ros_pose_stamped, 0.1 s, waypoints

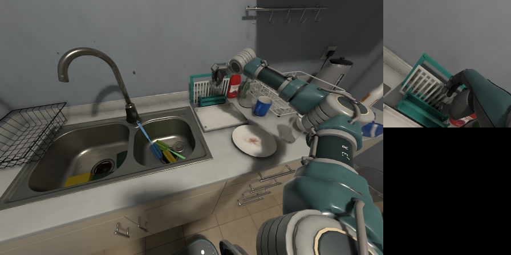R 681 -445 1041, 33 -7 -94, 93 -13 34, 18, tips 15 30 125, 23 63 126, 6 63 125, -10 40 66, -22 39 59. Base. Head -25 44. Camera 128 -40 1348, 65 -30 -70, -42 -91 0
pose: {position: {x: 0.6814, y: -0.4455, z: 1.0412}, orientation: {x: 0.743, y: 0.647, z: 0.106, w: 0.137}}
gripper: {position: 0.0181}
thumb: {thumb_x: 0.0153, thumb_y: 0.0301, thumb_z: 0.1246}
index: {index_x: 0.0233, index_y: 0.0632, index_z: 0.1256}
middle: {middle_x: 0.0060, middle_y: 0.0631, middle_z: 0.1254}
ring: {ring_x: -0.0097, ring_y: 0.0403, ring_z: 0.0660}
little: {little_x: -0.0216, little_y: 0.0392, little_z: 0.0593}
base: {forward: 0.0000, left: 0.0000, turn_left: 0.000}
head: {pan: -0.437, tilt: 0.767}

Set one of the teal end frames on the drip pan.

pose: {position: {x: 0.6813, y: -0.4463, z: 1.0345}, orientation: {x: 0.755, y: 0.636, z: 0.102, w: 0.120}}
gripper: {position: 0.0180}
thumb: {thumb_x: 0.0154, thumb_y: 0.0299, thumb_z: 0.1247}
index: {index_x: 0.0236, index_y: 0.0631, index_z: 0.1260}
middle: {middle_x: 0.0060, middle_y: 0.0632, middle_z: 0.1258}
ring: {ring_x: -0.0097, ring_y: 0.0404, ring_z: 0.0665}
little: {little_x: -0.0211, little_y: 0.0389, little_z: 0.0602}
base: {forward: -0.0006, left: -0.0008, turn_left: 0.000}
head: {pan: -0.434, tilt: 0.761}
